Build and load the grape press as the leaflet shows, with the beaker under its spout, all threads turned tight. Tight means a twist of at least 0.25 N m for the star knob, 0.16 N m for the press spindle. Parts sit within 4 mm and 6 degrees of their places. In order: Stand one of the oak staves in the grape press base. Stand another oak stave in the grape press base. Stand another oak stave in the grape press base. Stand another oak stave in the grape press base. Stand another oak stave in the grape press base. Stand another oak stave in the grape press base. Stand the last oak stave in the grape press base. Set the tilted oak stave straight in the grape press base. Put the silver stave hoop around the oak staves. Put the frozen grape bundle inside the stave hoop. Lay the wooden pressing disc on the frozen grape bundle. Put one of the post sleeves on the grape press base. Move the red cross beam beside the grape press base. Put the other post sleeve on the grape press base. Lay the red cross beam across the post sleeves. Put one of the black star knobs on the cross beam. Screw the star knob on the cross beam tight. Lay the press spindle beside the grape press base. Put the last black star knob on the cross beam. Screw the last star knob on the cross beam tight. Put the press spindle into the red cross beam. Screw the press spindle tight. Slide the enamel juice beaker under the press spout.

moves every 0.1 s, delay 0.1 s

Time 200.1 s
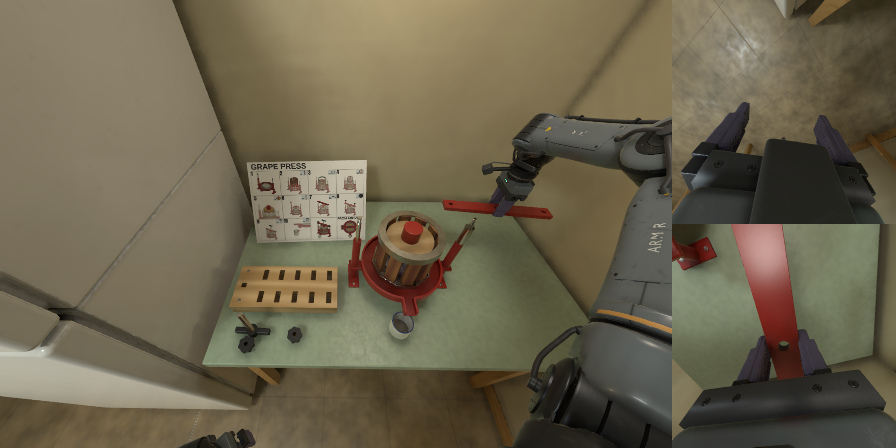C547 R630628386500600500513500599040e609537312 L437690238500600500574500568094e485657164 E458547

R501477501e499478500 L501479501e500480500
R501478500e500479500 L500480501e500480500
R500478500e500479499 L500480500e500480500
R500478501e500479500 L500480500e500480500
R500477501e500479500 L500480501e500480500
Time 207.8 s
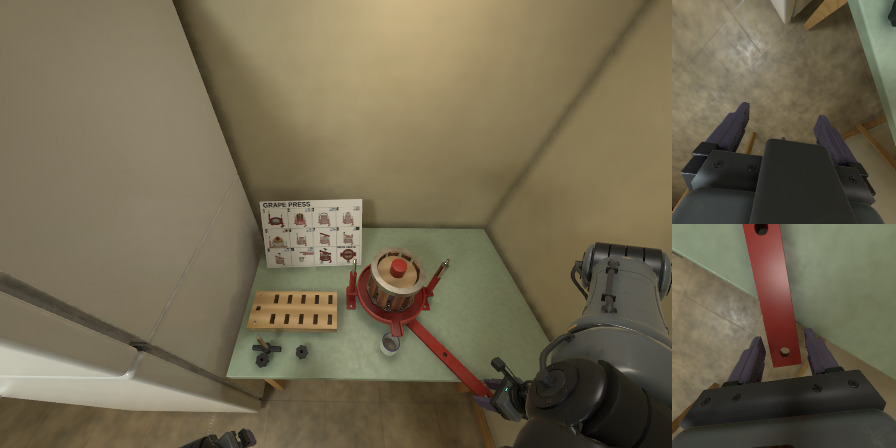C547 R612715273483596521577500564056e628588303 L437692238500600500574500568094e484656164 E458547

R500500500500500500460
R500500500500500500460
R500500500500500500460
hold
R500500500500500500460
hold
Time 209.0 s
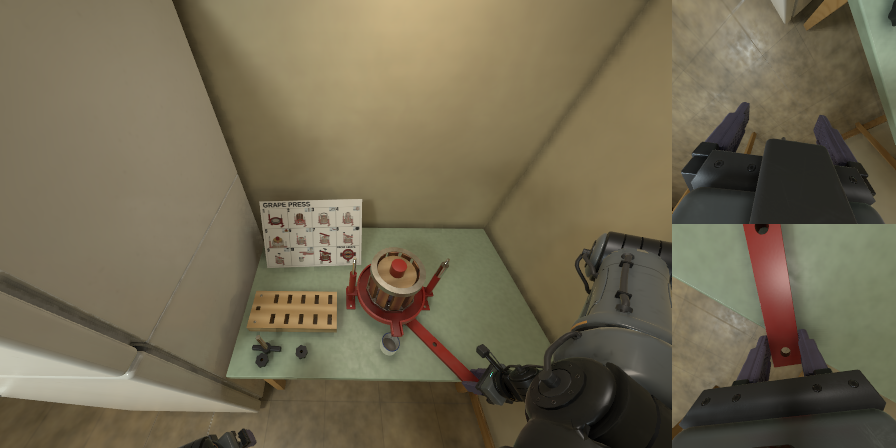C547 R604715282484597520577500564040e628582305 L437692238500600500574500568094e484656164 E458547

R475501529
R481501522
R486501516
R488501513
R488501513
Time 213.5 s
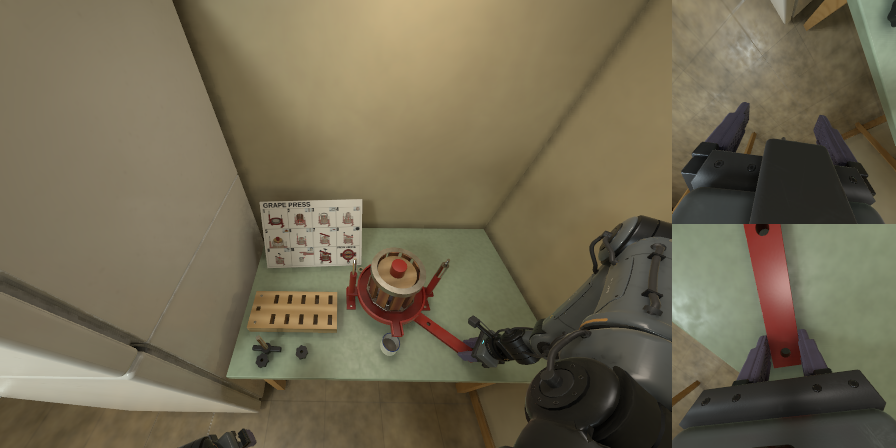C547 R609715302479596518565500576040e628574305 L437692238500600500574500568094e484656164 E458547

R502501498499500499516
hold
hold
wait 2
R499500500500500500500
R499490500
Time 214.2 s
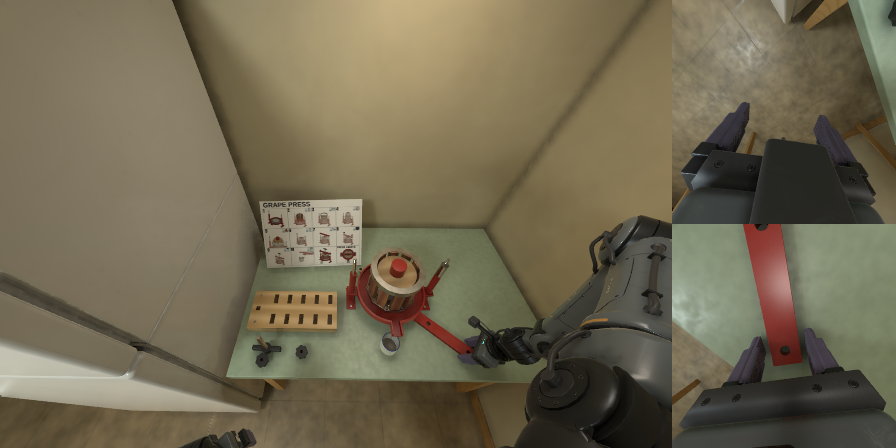C547 R609715302480596518565500576056e628574305 L437692238500600500574500568094e484656164 E458547

R500471500e506470492
R502455501499502500500e507453487
R503448502498505501500e506445481
R505447502497509501489e502443478
R507447503495512502500e496442477
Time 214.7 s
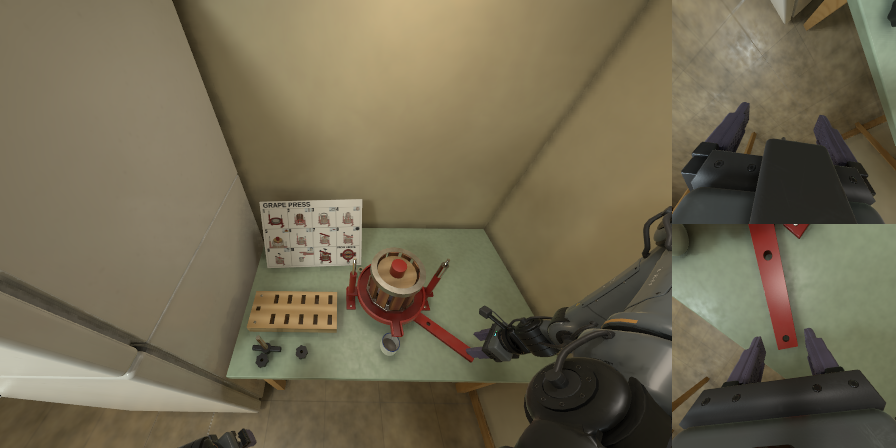C547 R610695302480596517569501572056e631556300 L437692238500600500574500568094e484656164 E458547

R508448504494515502500
R509451505494517502500
R510454505493518501500
R510455505493517501500
R509458504494516501500
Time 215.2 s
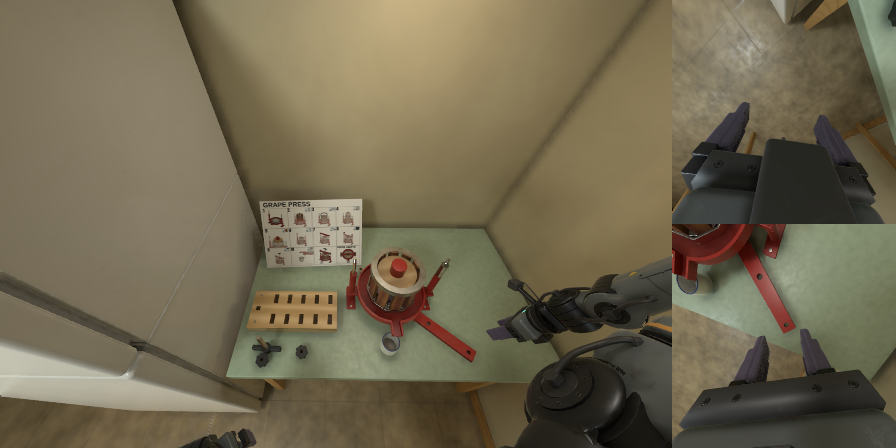C547 R615665305483598512589510545045e623522285 L437692238500600500574500568094e484656164 E458547

R507465503495514501500
R505476503497510501500
R503485502498505500500
R501493501499502500500
R501498500
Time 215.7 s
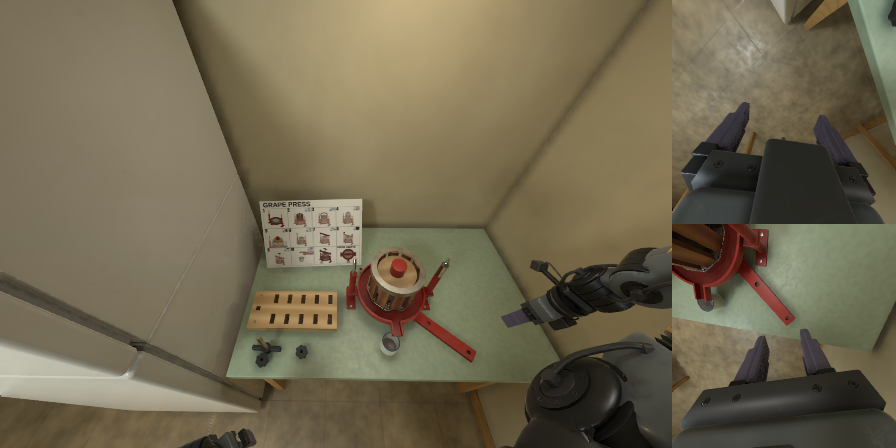C547 R618653306484598509595513530045e617512278 L437692238500600500574500568094e484656164 E458547

hold
hold
hold
B501501503
B504505512
R499500500 B509510525
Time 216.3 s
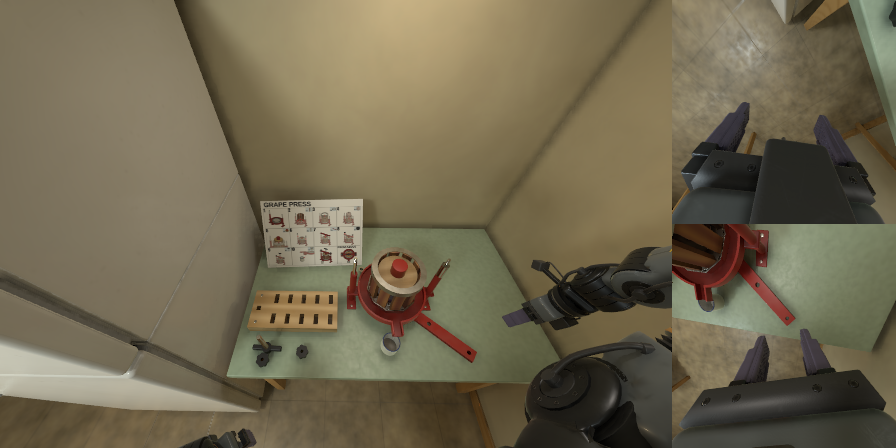C547 R618653306484598509595513529045e618512278 L437692238500600500574500568094e484656164 E458547

B513515538
B517519549
B520523559
B523526567
B524528571
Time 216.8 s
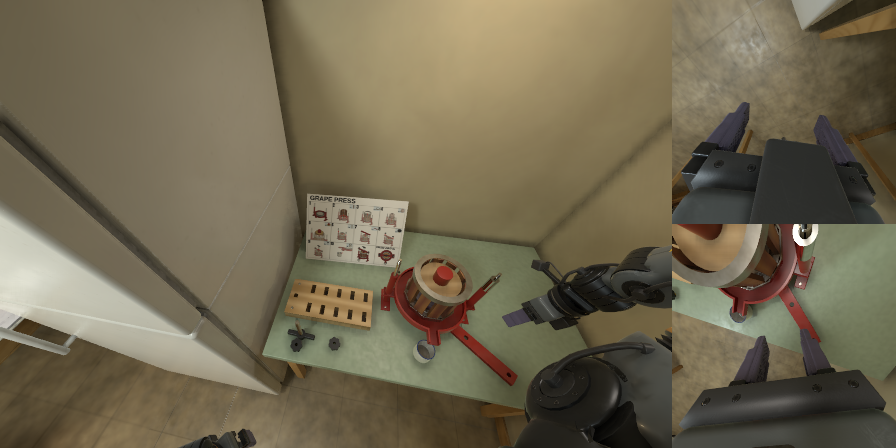C547 R618653306483598509595513529045e621512276 L437692238500600500574500568094e485656165 E458547

B525529573
B525529574
B524528572
B522526567
B520524560
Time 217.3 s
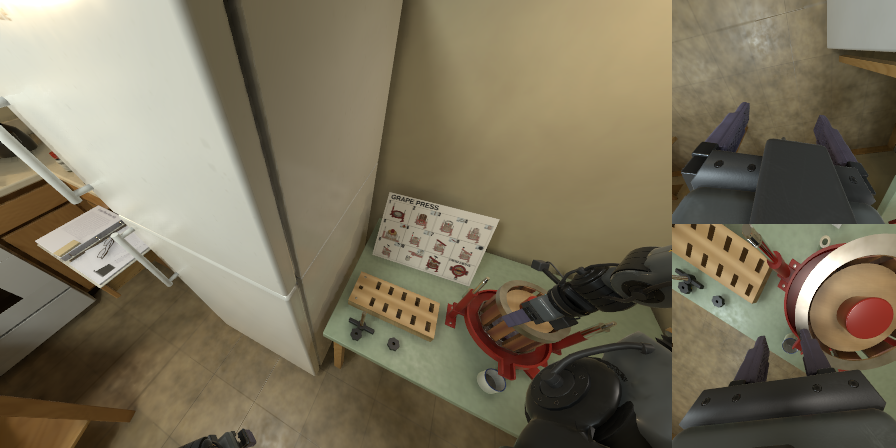C547 R618653306483598509595513529045e621512276 L437691238500600500574500568094e486656165 E458547

B517520551
B514515540
B510510528
B505506515
hold
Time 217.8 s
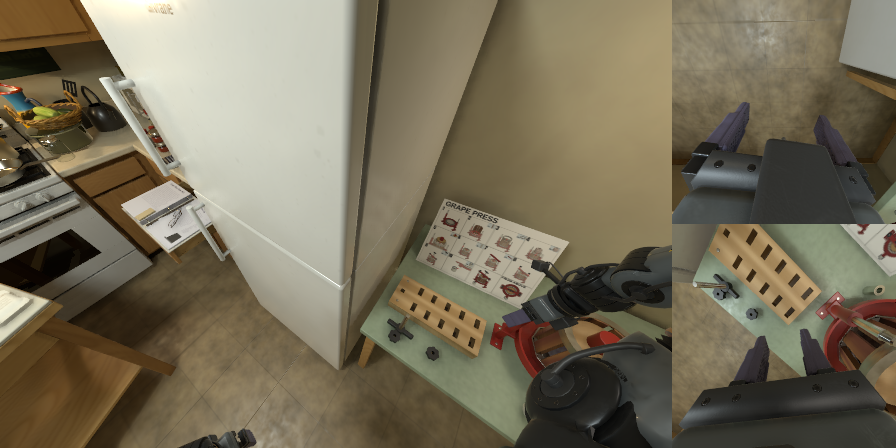C547 R618653306483598509595513529045e618512278 L437691238500600500574500568094e485656164 E458547

hold
hold
hold
hold
hold
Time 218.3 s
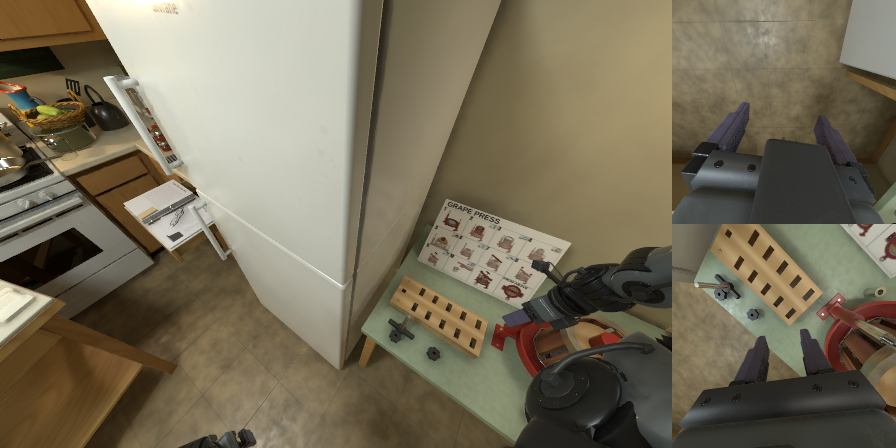C547 R618653306483598509595513529045e617512278 L437692238500600500574500568094e484656164 E458547

hold
R500502500 L500502500
R500508500e500508500 L500508500e500508500
R500516500e500517500 L500516500e500517500
R500523500e501523501 L500523500e500521499
R500525500e503524503 L500525500e500520499
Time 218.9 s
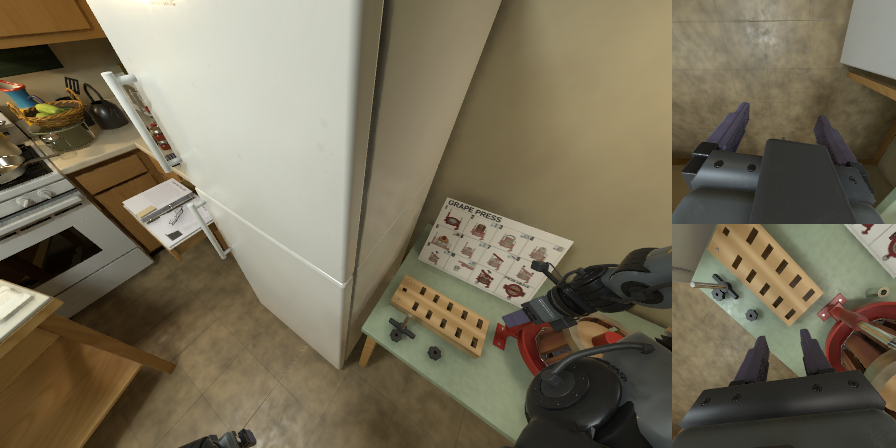C547 R618653306483598509595513529045e617512278 L437692238500600500574500568094e484656163 E458547

R500523500e502522502 L500523500e500520499
R500520500e500520500 L500520500e500520499
R500519500e499519499 L500519500e500520500
R500518500e499519499 L500518500e500520500
R500514500e496515497 L500513500e501520502
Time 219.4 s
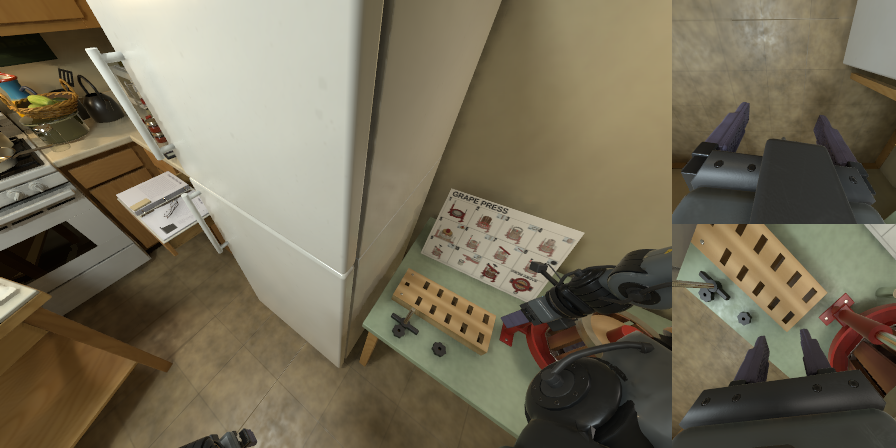C547 R618655306483598509595513529045e618513279 L437693238500600500574500568094e484656163 E458547

Re496507497 L500506500e501512502
hold
hold
hold
hold
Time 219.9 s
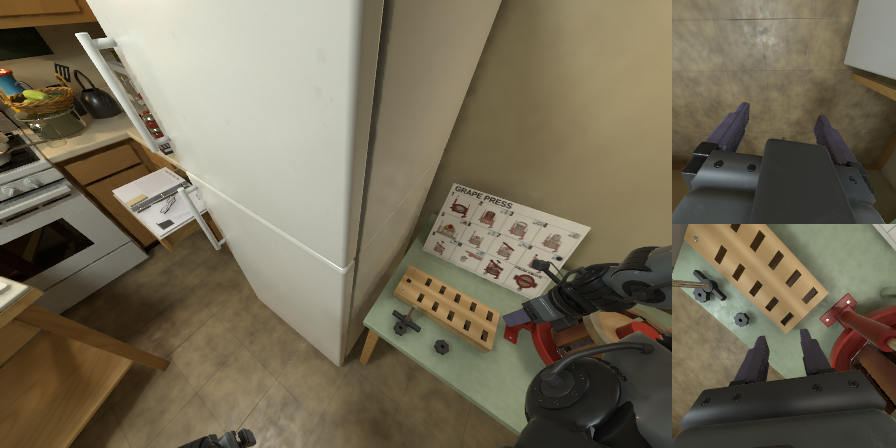C547 R618653306483598509595513529045e617512278 L437691238500600500574500568094e484656164 E458547

E497500
E481499
E453499
E419498
E392498
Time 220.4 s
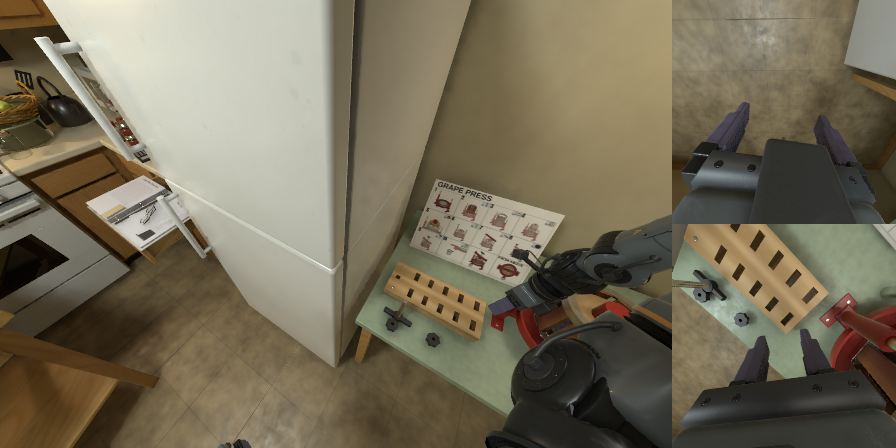C547 R609653319483598507591513540045e611512291 L437692231500600500566500576094e492656162 E451547

E380497
E385497
E408498
E443499
hold
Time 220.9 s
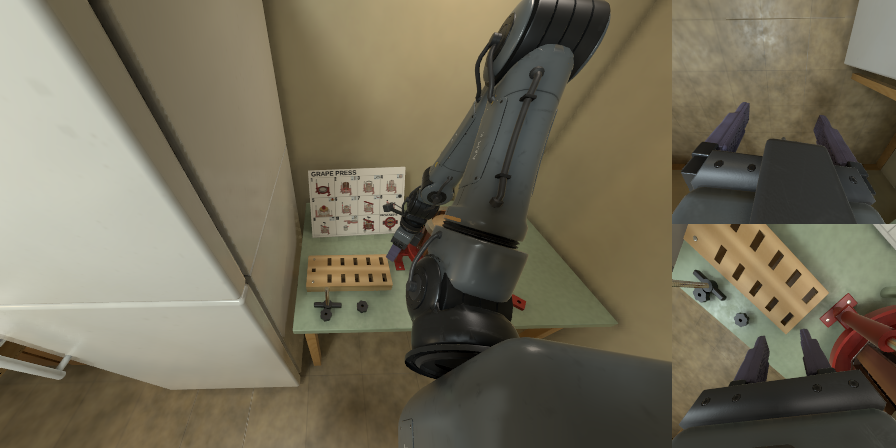C546 R542653364481598497554513583045e559512342 L446692196500600500514500599094e530657170 E418546

hold
hold
hold
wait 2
R498502504498506499500
R497503509497513497500
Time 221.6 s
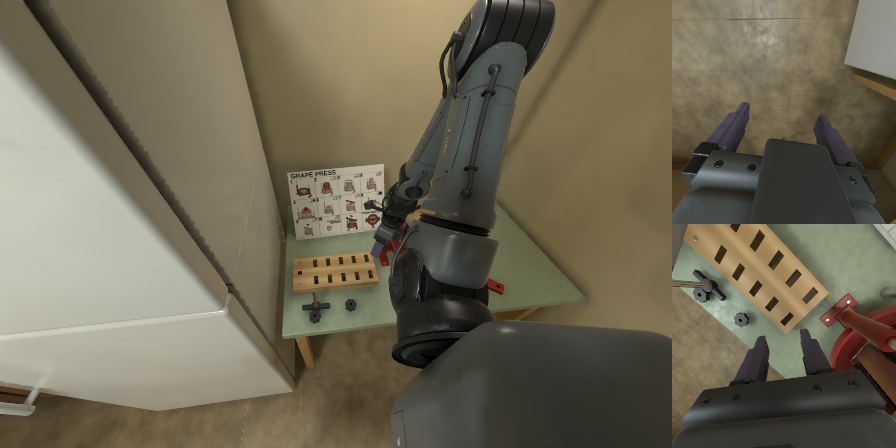C546 R534653367482598495549513586045e552512346 L448692193500600500508500600094e533657171 E415546

R496504512496516496500
R496504514496518496500
R496505514496518496500
R496504513496518496500
R496504513497518496500
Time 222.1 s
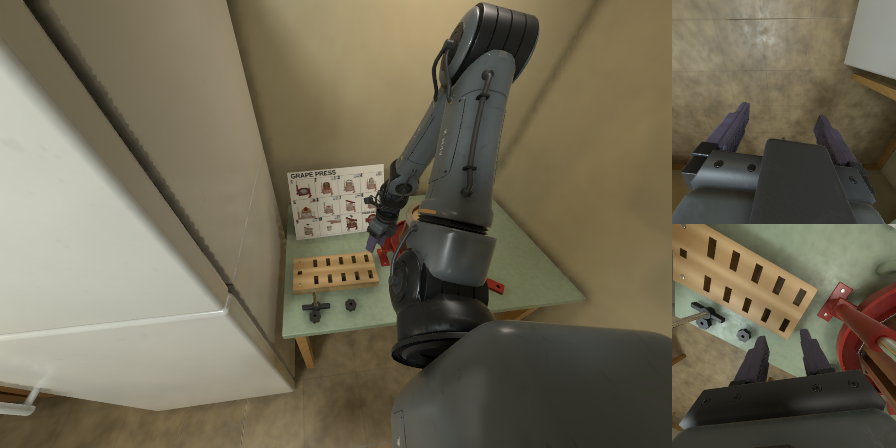C546 R532655373486599493573515567045e551516349 L448692193500600500508500600094e533657171 E415546

R496504513497518495500
R496505512497518495500
R497505513497518495500
R498504513498518495500
R498504513498519495500
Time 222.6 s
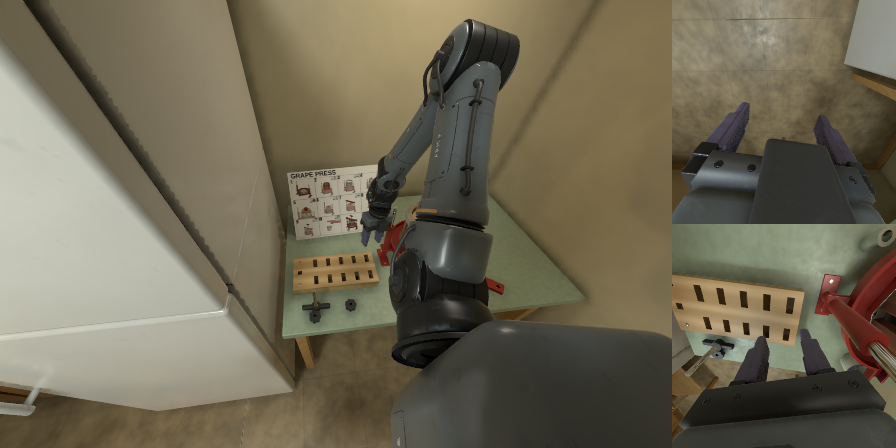C546 R529658380492599491592511537045e550520354 L448692193500600500508500600094e533657171 E415546

R498504512498518496500
R499504512498518495500
R499504512498518495500
R499505512498518495500
R500505512499518495500
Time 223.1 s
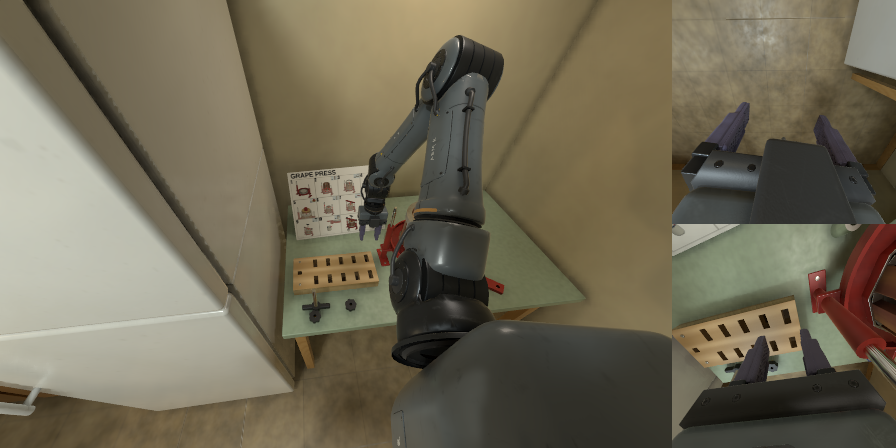C546 R529660387497599489600503502045e549525358 L448692193500600500508500600094e533657171 E415546

R500504511499518495500
R500504511499518494500
R500504511499518494500
R501504511500518495500
R502504511500518495500
